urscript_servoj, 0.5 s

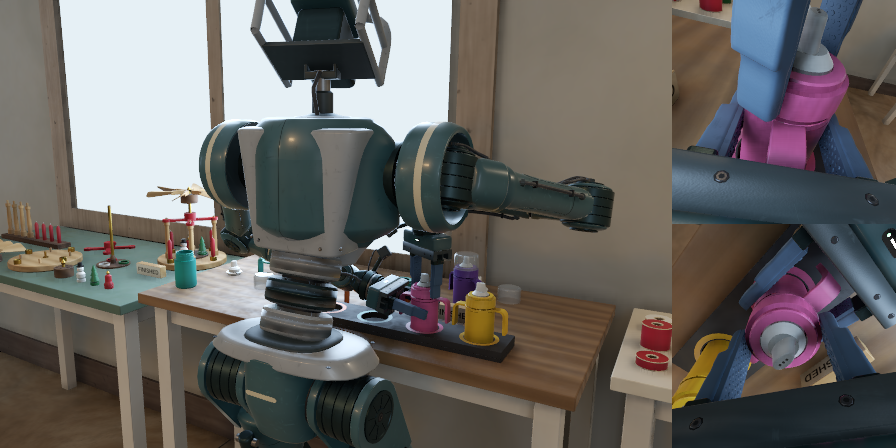R joints 75 38 -89 140 -105 94 132, 258 -108 109, 0 0 -100, 51 86 0, 58. L joints 45 33 -98 114 -113 0 -27, 257 -114 64, 1 -98 -20, -100 -1 -1, 56. Torso joints 396. Base. Camera -850 -575 483, 83 52 -19, 53 -85 0
servoj([1.3032, 0.6703, -1.5565, 2.4443, -1.8261, 1.6322, 2.3010]) # right
rq_move(121) # right
servoj([0.7814, 0.5748, -1.7084, 1.9971, -1.9657, 0.0076, -0.4729]) # left
rq_move(124) # left
set_torso([0.396])
set_base([0.000, 0.000, 0.0000])

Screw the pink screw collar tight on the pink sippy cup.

servoj([1.2732, 0.6734, -1.5270, 2.4426, -1.8313, 1.6454, 2.5657]) # right
rq_move(132) # right
servoj([0.7676, 0.5731, -1.6916, 1.9966, -1.9693, 0.0239, -0.4798]) # left
rq_move(147) # left
